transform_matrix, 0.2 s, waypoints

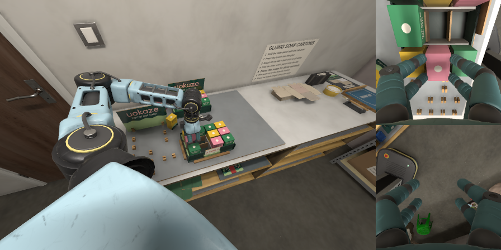R 403 -390 238, 0 0 -100, 45 -89 0, 58, tips 19 -37 131, 19 37 131, -19 38 131, -19 -37 131. L 366 275 114, 0 0 -100, -51 -86 0, 34, tips 18 24 131, 19 -26 131, -19 -25 131, -19 25 131. Base. Head 43 50. Camera 109 52 615, 47 44 -77, 68 -73 0
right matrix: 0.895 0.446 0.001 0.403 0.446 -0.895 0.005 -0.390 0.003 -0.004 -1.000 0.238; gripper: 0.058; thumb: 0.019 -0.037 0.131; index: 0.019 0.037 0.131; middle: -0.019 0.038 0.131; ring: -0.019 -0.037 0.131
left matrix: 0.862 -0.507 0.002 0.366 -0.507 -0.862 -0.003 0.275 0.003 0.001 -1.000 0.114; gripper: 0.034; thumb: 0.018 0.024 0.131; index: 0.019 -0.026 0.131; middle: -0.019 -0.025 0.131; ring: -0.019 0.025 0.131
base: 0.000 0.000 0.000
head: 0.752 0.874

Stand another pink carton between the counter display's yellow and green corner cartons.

right matrix: 0.895 0.446 0.001 0.403 0.446 -0.895 0.005 -0.390 0.003 -0.003 -1.000 0.238; thumb: 0.019 -0.038 0.131; index: 0.019 0.038 0.131; ring: -0.019 -0.038 0.131
left matrix: 0.862 -0.507 0.002 0.366 -0.507 -0.862 -0.003 0.275 0.003 0.002 -1.000 0.113; gripper: 0.019; thumb: 0.018 0.019 0.130; index: 0.019 -0.017 0.129; middle: -0.019 -0.016 0.129; ring: -0.019 0.017 0.129
head: 0.751 0.874
